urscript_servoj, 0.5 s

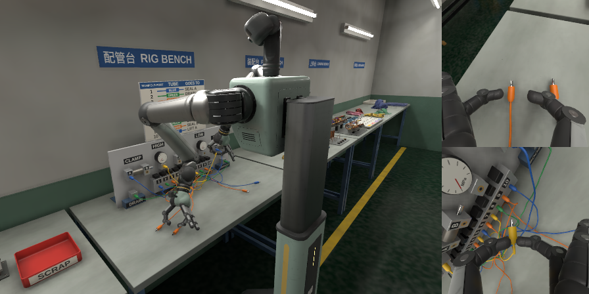R joints 111 27 -127 127 -58 -23 -36, 486 -126 187, 38 2 -92, -71 -64 -31, 7, tips 0 -16 130, 23 102 130, 0 9 131, -23 103 128. L joints 87 15 -146 109 -74 0 19, 288 330 30, -30 60 -74, 94 32 -12, 36, tips 0 28 129, 23 -103 129, 0 -26 130, -23 -102 130. Torso joints 868. Base. Camera -458 797 637, 67 -68 -29, -72 -70 -2
servoj([1.9390, 0.4665, -2.2115, 2.2123, -1.0077, -0.3945, -0.6253]) # right
rq_move(241) # right
set_thumb([0.000, -0.016, 0.130]) # right
set_index([0.023, 0.102, 0.130]) # right
set_middle([0.000, 0.009, 0.131]) # right
set_ring([-0.023, 0.103, 0.128]) # right
servoj([1.5130, 0.2581, -2.5425, 1.8941, -1.2929, 0.0055, 0.3242]) # left
rq_move(182) # left
set_thumb([0.000, 0.028, 0.129]) # left
set_index([0.023, -0.103, 0.129]) # left
set_middle([0.000, -0.026, 0.130]) # left
set_ring([-0.023, -0.102, 0.130]) # left
set_torso([0.868])
set_base([0.000, 0.000, 0.0000])

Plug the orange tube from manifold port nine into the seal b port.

servoj([1.8400, 0.3996, -2.2306, 2.1600, -1.1238, -0.6607, -1.1920]) # right
rq_move(255) # right
set_thumb([0.000, 0.000, 0.120]) # right
set_index([0.023, 0.104, 0.128]) # right
set_middle([0.000, -0.015, 0.114]) # right
servoj([1.5107, 0.2577, -2.5431, 1.8914, -1.2919, 0.0048, 0.3234]) # left
rq_move(181) # left
set_index([0.023, -0.102, 0.129]) # left
set_ring([-0.023, -0.103, 0.129]) # left
set_torso([0.869])
set_base([0.000, 0.000, 0.0001])
